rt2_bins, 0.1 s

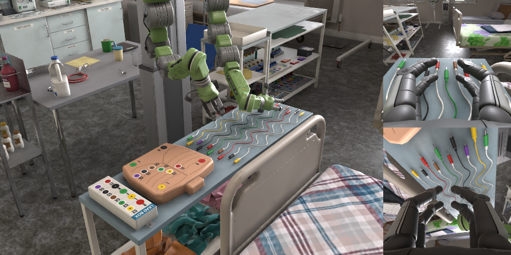R 482 -286 163, 14 31 -94, -91 42 0, 15, tips 18 -15 147, 18 16 147, -18 16 147, -18 -16 147. L 485 162 55, 1 94 -33, 100 -1 0, 38, tips 18 27 147, 18 -27 147, -18 -27 146, -18 27 147. Base. Camera 1370 -1343 855, -61 63 -48, 73 68 -3

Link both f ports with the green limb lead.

0 128 128 128 128 128 128 224 128 128 128 128 128 128 128 128 128 128 128 128 128 128 128 128 128 128 179 128 128 128 128 128 128 128 128 128 128 128 128 128 128 128
